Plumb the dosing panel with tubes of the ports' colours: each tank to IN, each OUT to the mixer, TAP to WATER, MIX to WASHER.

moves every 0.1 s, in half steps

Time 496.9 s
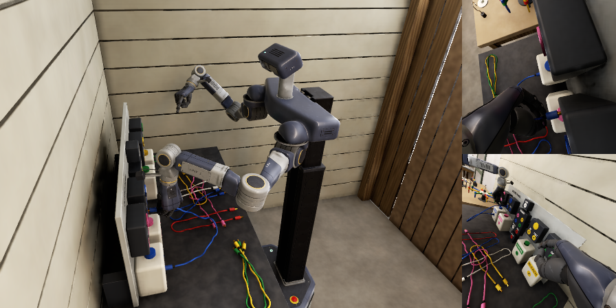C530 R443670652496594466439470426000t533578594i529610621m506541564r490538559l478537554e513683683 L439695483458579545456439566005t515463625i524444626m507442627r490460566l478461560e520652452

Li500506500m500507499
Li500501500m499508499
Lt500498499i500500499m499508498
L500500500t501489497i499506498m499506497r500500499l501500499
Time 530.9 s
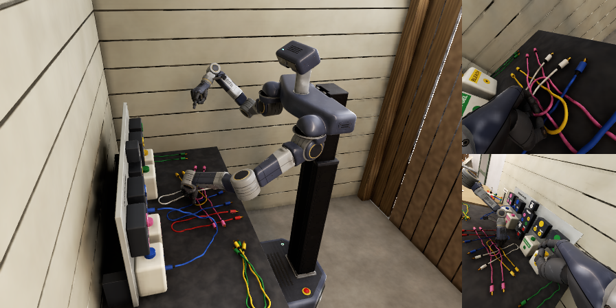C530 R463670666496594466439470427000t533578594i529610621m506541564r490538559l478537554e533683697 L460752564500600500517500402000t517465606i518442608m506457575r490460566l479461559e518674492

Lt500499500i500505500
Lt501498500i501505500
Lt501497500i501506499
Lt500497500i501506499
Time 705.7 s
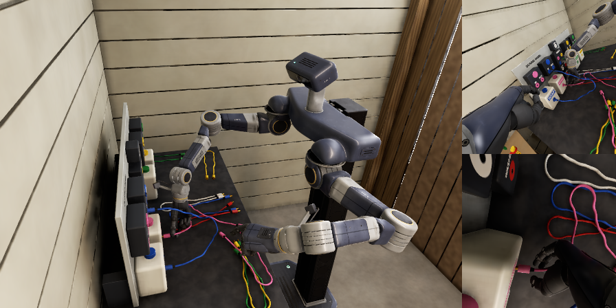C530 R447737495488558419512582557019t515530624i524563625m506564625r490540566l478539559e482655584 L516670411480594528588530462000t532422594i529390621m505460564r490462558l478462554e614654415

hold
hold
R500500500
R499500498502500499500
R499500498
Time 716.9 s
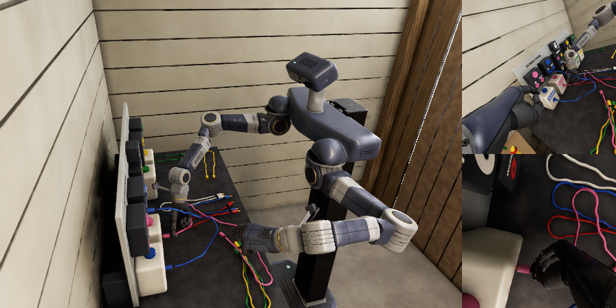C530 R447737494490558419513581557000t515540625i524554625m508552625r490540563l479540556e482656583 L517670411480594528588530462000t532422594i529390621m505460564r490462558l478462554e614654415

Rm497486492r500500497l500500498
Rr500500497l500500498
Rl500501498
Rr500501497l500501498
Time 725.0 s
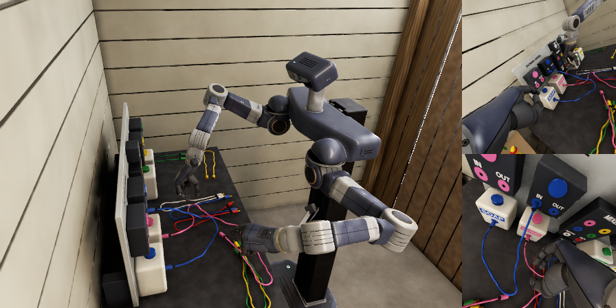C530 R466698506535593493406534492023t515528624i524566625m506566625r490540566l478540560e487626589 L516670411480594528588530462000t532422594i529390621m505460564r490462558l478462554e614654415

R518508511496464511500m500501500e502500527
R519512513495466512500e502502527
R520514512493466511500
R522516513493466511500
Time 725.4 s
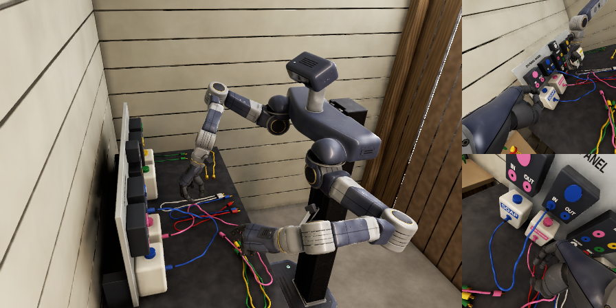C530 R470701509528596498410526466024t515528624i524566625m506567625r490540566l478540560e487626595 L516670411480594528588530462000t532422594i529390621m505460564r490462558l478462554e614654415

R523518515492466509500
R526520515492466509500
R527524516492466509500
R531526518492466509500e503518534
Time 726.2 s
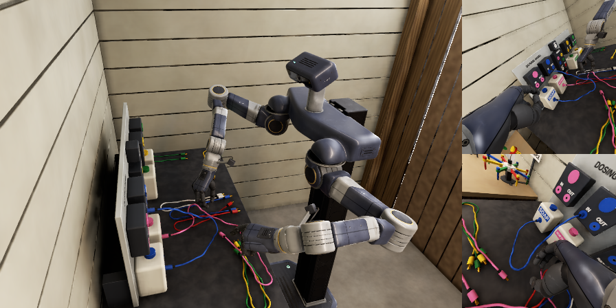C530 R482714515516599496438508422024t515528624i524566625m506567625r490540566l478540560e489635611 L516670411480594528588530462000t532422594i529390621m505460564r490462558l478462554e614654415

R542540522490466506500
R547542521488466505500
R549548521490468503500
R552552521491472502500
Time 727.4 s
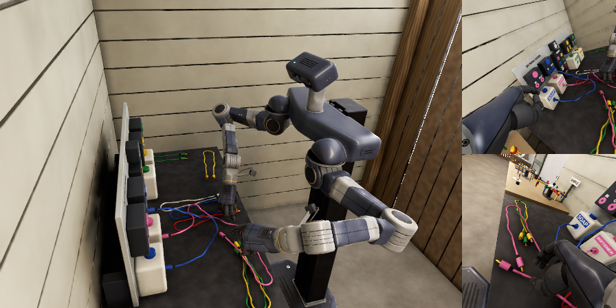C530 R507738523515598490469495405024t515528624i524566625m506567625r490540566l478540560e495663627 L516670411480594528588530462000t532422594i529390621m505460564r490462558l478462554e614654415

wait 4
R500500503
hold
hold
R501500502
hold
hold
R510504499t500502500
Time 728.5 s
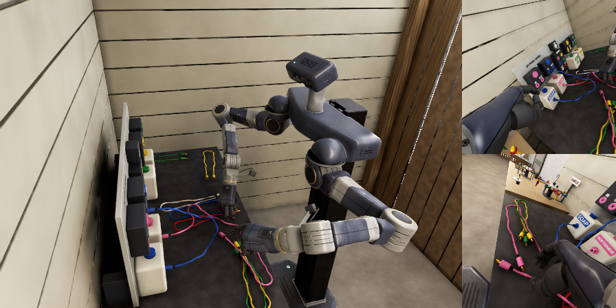C530 R507738523515598491469496405024t515528624i524566625m506567625r490540566l478540560e495664627 L516670411480594528588530462000t532422594i529390621m505460564r490462558l478462554e614654415

R520508496t501508498i499497499m500497499r500500499l500500498
R532514494t500503500i499500500m500499500r499500500l500499500
R540518492t501508498i499497499m500496499r500500498l501500498
R545520491501498502500t500497501i500502501m500501501r500500501l501500501e512554490
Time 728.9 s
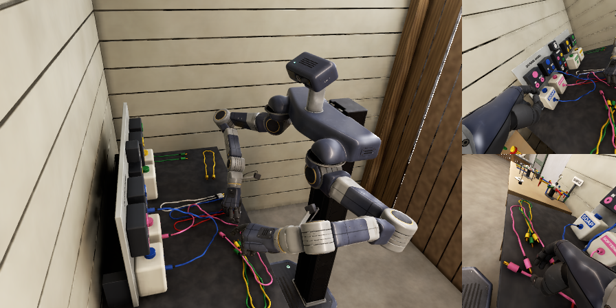C530 R512741522515598491469496405018t515532623i523565625m506565624r490540565l478539559e497673626 L516670411480594528588530462000t532422594i529390621m505460564r490462558l478462554e614654415

R545520491t500505499i500498500m500497500r500500499l500500499e512550487
R540520492t499495501i501500501m500500501r500500502l500500501e514548488
R533520493498500501500t500503500i500499500m500498500r500500501e513542491
R520520496t500495501i501500500m500501500
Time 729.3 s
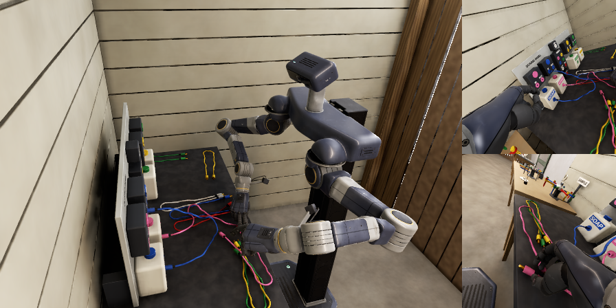C530 R522746519514599491470495405016t515533624i523564625m506563625r490540566l479539559e500683624 L516670411480594528588530462000t532422594i529390621m505460564r490462558l478462554e614654415

R508520501
R504516502
R503510503
Rm500501501
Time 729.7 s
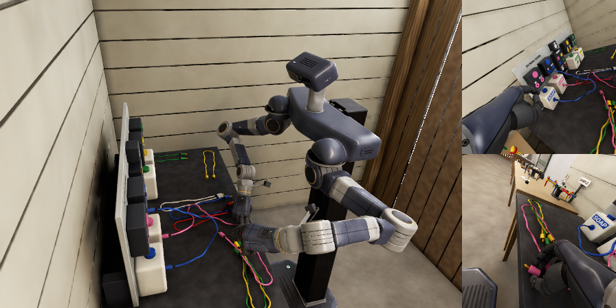C530 R523749519514599490470495405019t515530624i524564625m506563625r490540566l479539559e502686624 L516670411480594528588530462000t532422594i529390621m505460564r490462558l478462554e614654415

hold
Rt500504500i500497500m500497500
Rm500495500
Ri500496500
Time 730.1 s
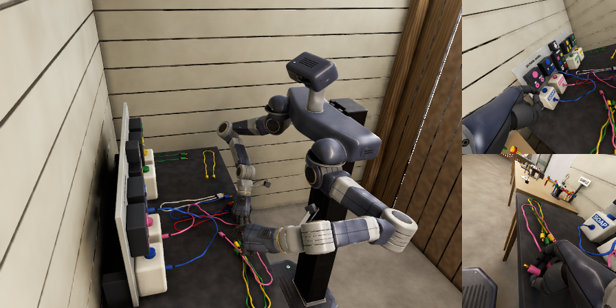C530 R523749519514599491470495405015t516532624i524562625m506562625r490540566l479539559e502686624 L516670411480594528588530462000t532422594i529390621m505460564r490462558l478462554e614654415

Rt499504500i500496500m500495500
Rt499499500i500496500m500501500
Rt500504499i499499500m500498499
Rt501512496i498497498m500495497r500500498l500500498
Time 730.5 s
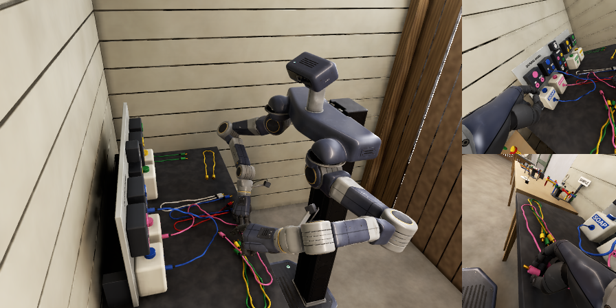C530 R523749519514599491470495405013t515532625i524560625m506561625r490540566l479539559e502686624 L516670411480594528588530462000t532422594i529390621m505460564r490462558l478462554e614654415

Rt502520493i498493497m500491496r500500497
Rt502521493i498491497m499490496l501500497
R501496502t502519493r500500497
R501490502m499490496r500500497l501501498
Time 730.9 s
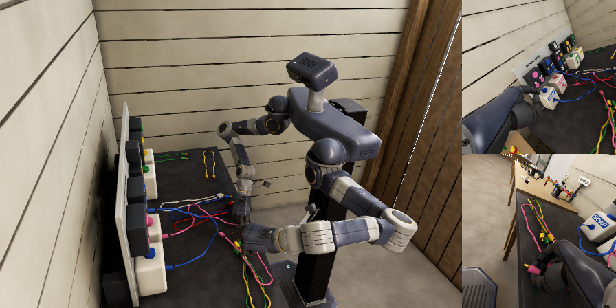C530 R523749519514599491470495405011t516535624i523560625m506560625r490540563l479539557e502686624 L516670411480594528588530462000t532422594i529390621m505460564r490462558l478462554e614654415

R501478502t501515494i499492497m500491496l500500498
R503466503t501512496i500493497m500493497r500500497l500500498
R503454503l500500498
R501444502i499494498r500501497l500501498
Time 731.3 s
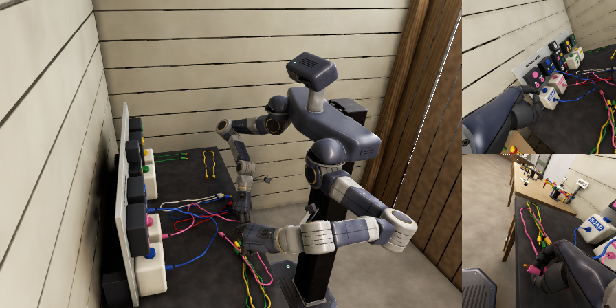C530 R523742519514599491470495405011t516534624i524560625m506560625r490540560l479540554e500683624 L516670411480594528588530462000t532422594i529390621m505460564r490462558l478462554e614654415

R501432502l500501498
R501426502
R501438502r499501498l500501498
R503456503
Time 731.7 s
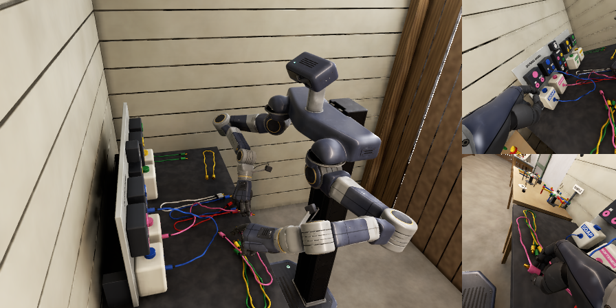C530 R523728519514599491470495405011t516534624i523560625m506560625r490541557l479541552e496675623 L516670411480594528588530462000t532422594i529390621m505460564r490462558l478462554e614654415

R503478503
Rt500513496r500502499
hold
hold
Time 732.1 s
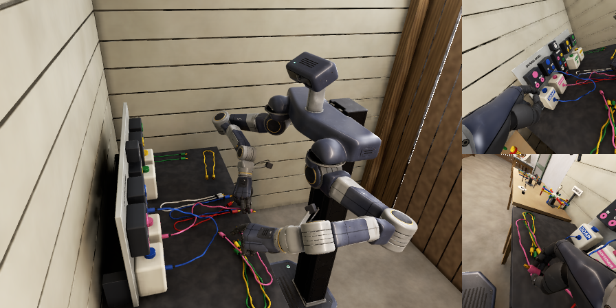C530 R523725519514599491470495405011t515534624i523560625m506560625r490543556l478542551e495673623 L516670411480594528588530462000t532422594i529390621m505460564r490462558l478462554e614654415

B503504500
R501498502 B509514499
B518527498
B524536498
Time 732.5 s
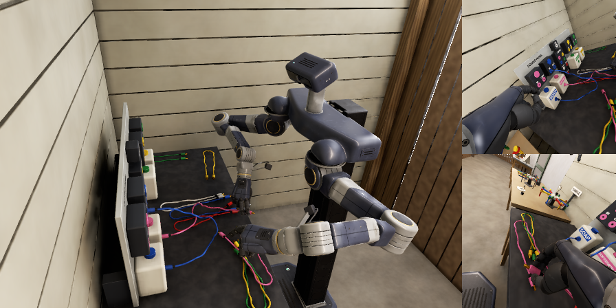C530 R521725514514599490470494405011t515534624i523560625m506560625r490543556l478542551e493673617 L514669407480594527587530462000t532422594i529390621m505460564r490462558l478462554e611654408

R498502489503500500500 B525537498
B521531498
B513519499
hold
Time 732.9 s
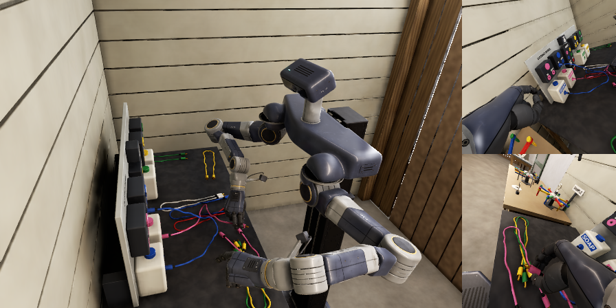C530 R515726496514599492469497405011t515534624i523560625m506560625r490543556l478542551e488673601 L507671387480594529587530462000t532422594i529390621m505460564r490462558l478462554e605654393

hold
hold
hold
hold
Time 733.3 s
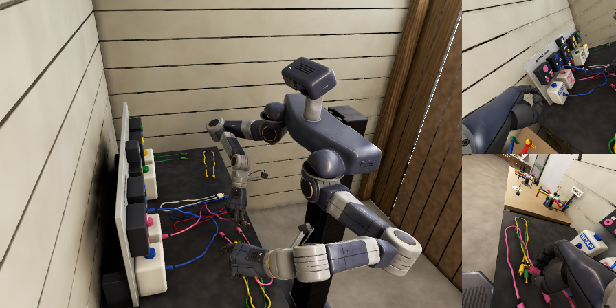C530 R516725500513599491469495405011t515534624i523560625m506560625r490543556l478542551e488673602 L508669392480594527587530461000t532422594i529390621m505460564r490462558l478462554e606654394

hold
hold
hold
hold
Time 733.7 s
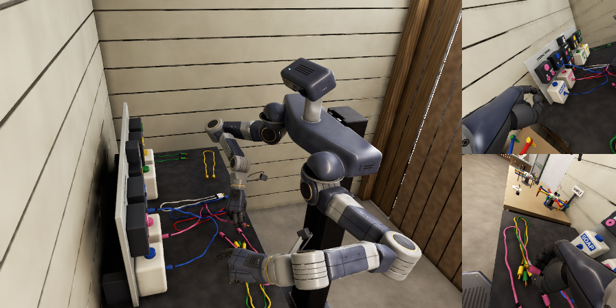C530 R515725498514599491469496405011t515534624i523560625m506560625r490543556l478542551e488673602 L508670390480594528587530461000t532422594i529390621m505460564r490462558l478462554e605654393

hold
hold
R499500498
R498504494502504499500
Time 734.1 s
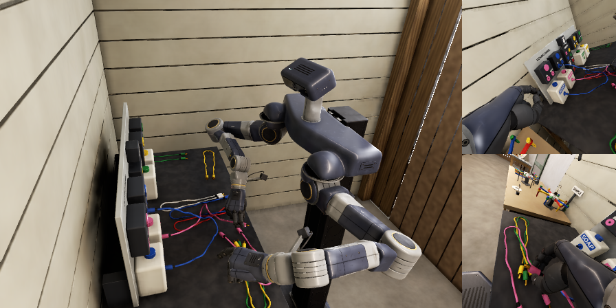C530 R515725498514599491469496405011t515534624i523560625m506560625r490543556l478542551e488673602 L508670390480594528587530461000t532422594i529390621m505460564r490462558l478462554e605654393

R495508488502508499500
R490510477505516496500
R484512469507526496500
R483510465509532495500
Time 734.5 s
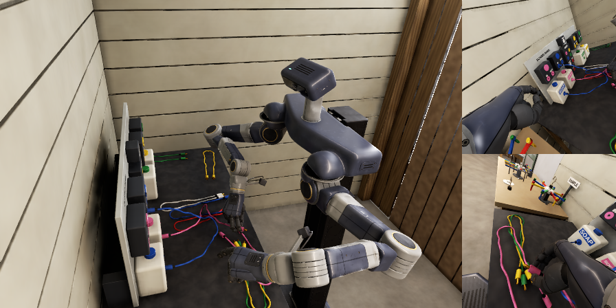C530 R513727494515599493461499408011t515534624i523560625m506560625r490543556l478542551e486679594 L508670390480594528587530461000t532422594i529390621m505460564r490462558l478462554e605654393

R483508462509534492500
R481506459511534491500e484518426
R479504457509534492500e486512425
R479502454508536491500e490512430
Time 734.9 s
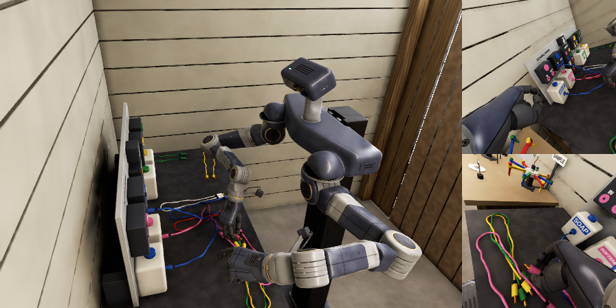C530 R509729485520598496439509422011t515534624i523560625m506560625r490543556l478542551e483684578 L508670390480594528587530461000t532422594i529390621m505460564r490462558l478462554e605654393

R478500453507536489500e494510431
R475498453507534489500e497506434
R472498452507534489500e498502436
R474496454504536489500e500500442
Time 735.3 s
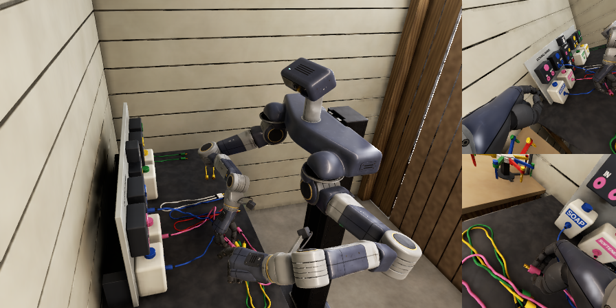C530 R504729474527596495421519441011t515534624i523560625m506560625r490543556l478542551e482685564 L508670390480594528587530461000t532422594i529390621m505460564r490462558l478462554e605654393

R472494455504536489500e501498446
R472492458502534487500e504496446
R472492458501534489500e504494452
R472490461501536489500
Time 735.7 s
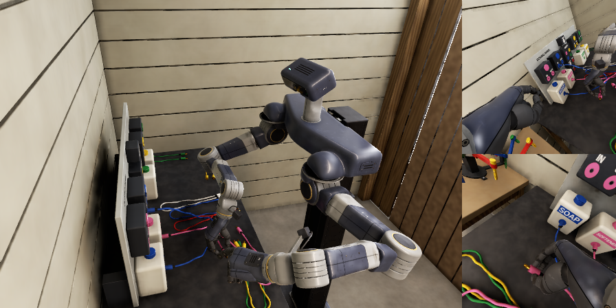C530 R497728462535593489410530468011t515534624i523560625m506560625r490543556l478542551e483685552 L508670390480594528587530461000t532422594i529390621m505460564r490462558l478462554e605654393

R472488464500536487500
R471486467500534487500
R471484469498534489500
R472482474498536489500
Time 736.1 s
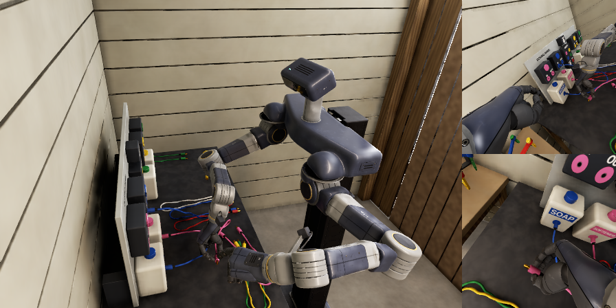C530 R490725454540589479408539493011t515534624i523560625m506560625r490543556l478542551e484683544 L508670390480594528587530461000t532422594i529390621m505460564r490462558l478462554e605654393

R472482477497536487500e502484472
R472480479495534488500
R473478484495534488500
R474478488495536488500
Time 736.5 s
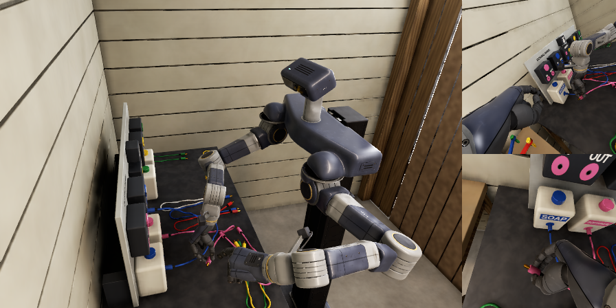C530 R484721448541585466414548516011t515534624i523560625m506560625r490543556l478542551e485681539 L508670390480594528587530461000t532422594i529390621m505460564r490462558l478462554e605654393

R474478491492536488500
R474476494492534488500
R475474495491534489500
R475474498492534491500
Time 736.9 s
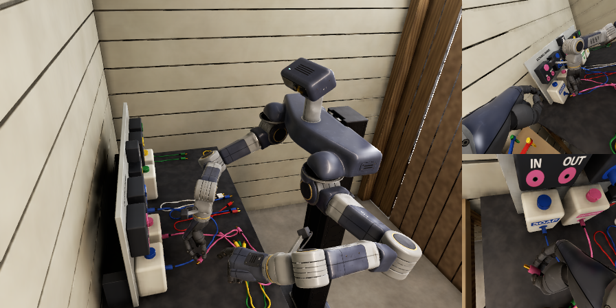C530 R478716445537579450425557535011t515534624i523560625m506560625r490543556l478542551e485680537 L508670390480594528587530461000t532422594i529390621m505460564r490462558l478462554e605654393

R474474504492536491500
R475474505489536491500e495494504
R474474506489534491500e494492508
R474472509489534493500
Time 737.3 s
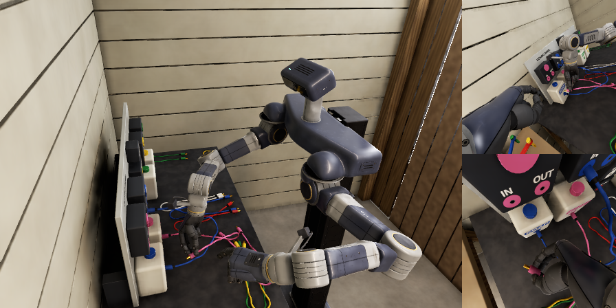C530 R471710445527572436441565549011t515534624i523560625m506560625r490543556l478542551e484679538 L508670390480594528587530461000t532422594i529390621m505460564r490462558l478462554e605654393

R475472511489536493500
R477474510488536495500
R475476508488534495500
R474476509488534495500
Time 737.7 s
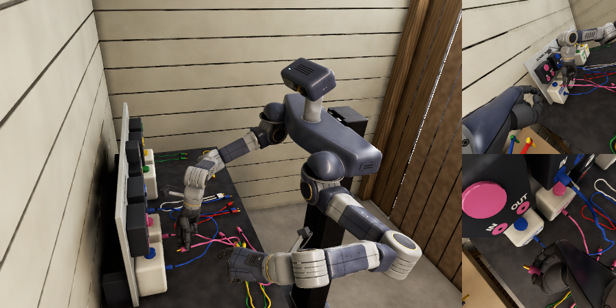C530 R466705446513566426457571556011t515534624i523560625m506560625r490543556l478542551e484680540 L508670390480594528587530461000t532422594i529390621m505460564r490462558l478462554e605654393

R471476509486534496500
R468476506487532498500
R467476505490528498500
R469480500493520498500e495484497
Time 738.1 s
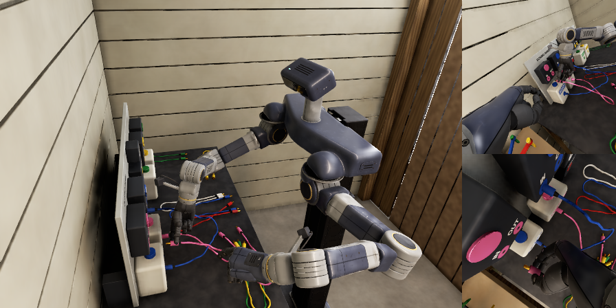C530 R457699447494558419475578558011t514534624i523560625m506560625r490543556l478542551e484680540 L508670390480594528587530461000t532422594i529390621m505460564r490462558l478462554e605654393

R472482498494510500500
R477488498497504500500
R489492499
R496496501
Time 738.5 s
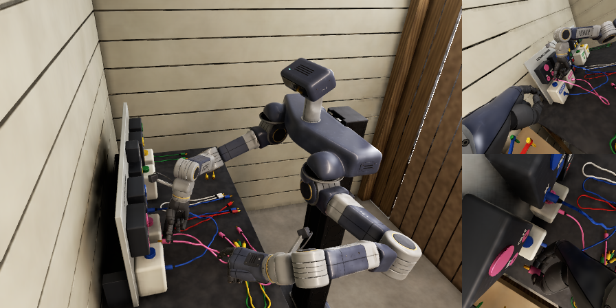C530 R451696446490556418478579557011t514534624i523560625m506560625r490543556l478542551e483677539 L508670390480594528587530461000t532422594i529390621m505460564r490462558l478462554e605654393

hold
hold
hold
hold
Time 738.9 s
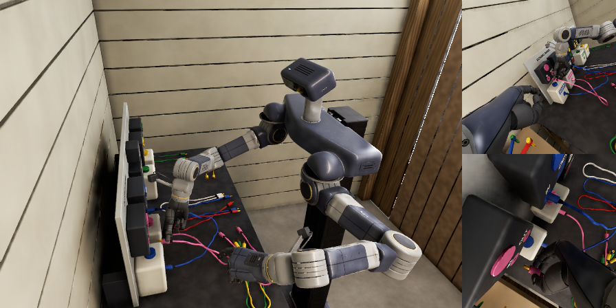C530 R451696446490556418478579557011t514534624i523560625m506560625r490543556l478542551e483677539 L508670390480594528587530461000t532422594i529390621m505460564r490462558l478462554e605654393

hold
hold
hold
R496498501502500499500
R487498500502500496500
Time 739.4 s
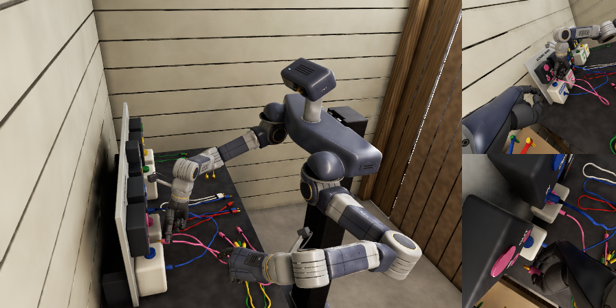C530 R451696446490557418478579558011t514534624i523560625m506560625r490543556l478542551e483676539 L508670390480594528587530461000t532422594i529390621m505460564r490462558l478462554e605654393

R479498500500500494500
R475498498500498494500
R480496498
R486496499500500497500
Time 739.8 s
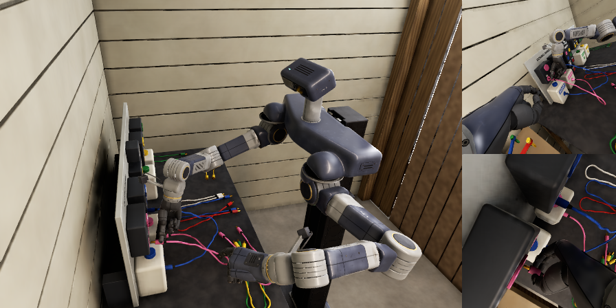C530 R446696445493558419480579558011t514534624i523560625m506560625r490543556l478542551e483674537 L508670390480594528587530461000t532422594i529390621m505460564r490462558l478462554e605654393

R487494500502500496500
R490492501503500492500t502512496i500495498
R491492502504500489500
R491490502502500490500t503514495i500494498m500491496
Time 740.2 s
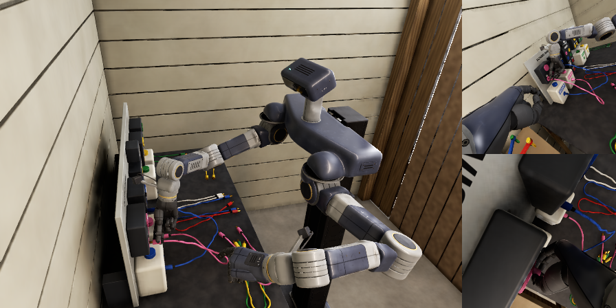C530 R444696445497560420485579560011t514534624i524560625m506560625r490543556l478542551e483670533 L508670390480594528587530461000t532422594i529390621m505460564r490462558l478462554e606654393

R494492502500500494500t504516495i499493498m500490496
Rt504518493i498492497m500489495
R494498502
hold
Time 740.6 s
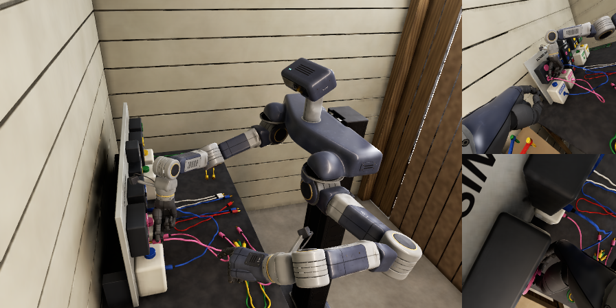C530 R444695445499561421487579560010t514535624i524560625m506560625r490543556l478542551e483668532 L508670390480594528587530461000t532422594i529390621m505460564r490462558l478462554e605654393

hold
R494496500
R492496499
R489494499
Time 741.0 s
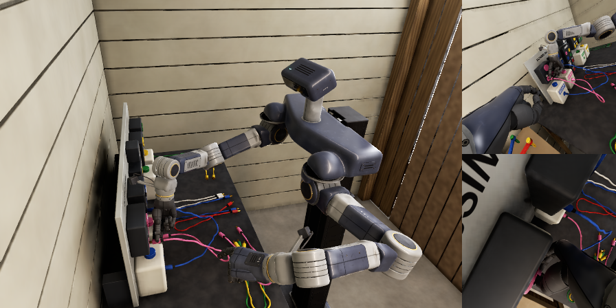C530 R443695445500561421487579560010t514535623i523560624m506560625r490543556l478542551e483668532 L508670390480594528587530461000t532422594i529390621m505460564r490462558l478462554e605654393

R489494499
R489496499t506518494
hold
hold
